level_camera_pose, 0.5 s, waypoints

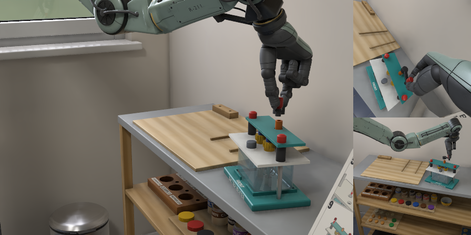R 215 258 1017, -1 99 -14, 74 10 67, 3, tips 20 40 148, 22 71 150, 8 54 75, -14 51 67. Camera 477, 0 28 96, 100 1 0
R554564504499599486574510567003t500500500i500500500m500500500r500500500

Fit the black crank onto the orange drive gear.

R554568504500599486574509567000t503516495i502485495r500499501
